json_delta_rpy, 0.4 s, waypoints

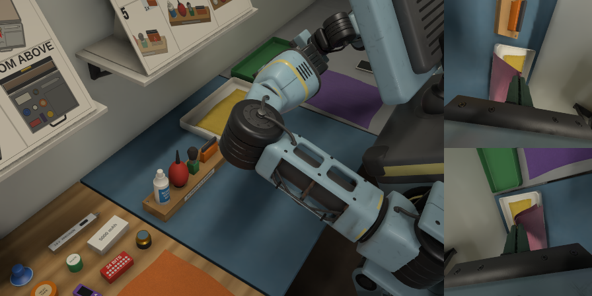R 574 -261 941, 63 0 -77, -77 1 -63, 2. L 570 -51 944, 65 -1 -76, 76 0 65, 2. Base. Camera 152 754 1574, 40 -63 -66, -83 -55 3

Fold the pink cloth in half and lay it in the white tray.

{"right": {"position": {"x": 81.3, "y": -2.9, "z": -7.7}, "rotation": {"roll": -0.6, "pitch": -7.1, "yaw": 0.2}, "grip": 0.00}, "left": {"position": {"x": 81.5, "y": 0.0, "z": -6.6}, "rotation": {"roll": 0.1, "pitch": -7.0, "yaw": 0.4}, "grip": 0.00}, "base": {"forward": 0.0, "left": -0.1, "turn_left": 0.0}}
